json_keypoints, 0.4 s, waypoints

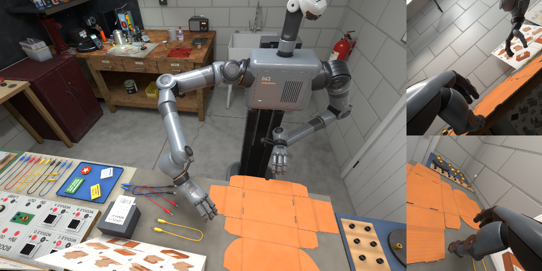R 577 -282 87, 15 21 -97, 58 77 26, 69, tips 49 20 123, 29 106 122, 6 104 125, -17 97 121. L 328 29 37, 79 -4 -62, -61 12 -78, 33, tips 17 -22 123, 26 -72 125, 6 -71 124, -15 -72 121. Base. Camera 920 -190 831, -70 -15 -70, -16 99 -4
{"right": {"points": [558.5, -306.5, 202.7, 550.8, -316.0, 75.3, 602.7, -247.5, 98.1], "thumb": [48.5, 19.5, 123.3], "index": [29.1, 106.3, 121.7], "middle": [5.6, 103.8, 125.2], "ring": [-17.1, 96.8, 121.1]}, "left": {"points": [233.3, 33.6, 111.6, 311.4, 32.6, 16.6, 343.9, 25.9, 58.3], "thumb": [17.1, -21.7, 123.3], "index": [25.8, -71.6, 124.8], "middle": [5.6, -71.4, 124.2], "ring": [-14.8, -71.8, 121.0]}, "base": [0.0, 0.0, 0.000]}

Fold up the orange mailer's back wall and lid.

{"right": {"points": [558.5, -306.5, 202.7, 563.3, -299.4, 80.8, 590.2, -264.0, 92.6], "thumb": [58.6, 102.8, 74.7], "index": [33.2, 142.3, 96.7], "middle": [5.6, 149.8, 104.2], "ring": [-21.1, 138.2, 103.6]}, "left": {"points": [233.4, 33.6, 111.5, 311.4, 32.6, 16.6, 343.8, 26.0, 58.2], "thumb": [17.2, -21.6, 123.2], "index": [25.6, -71.9, 124.2], "ring": [-15.2, -71.5, 121.0]}}
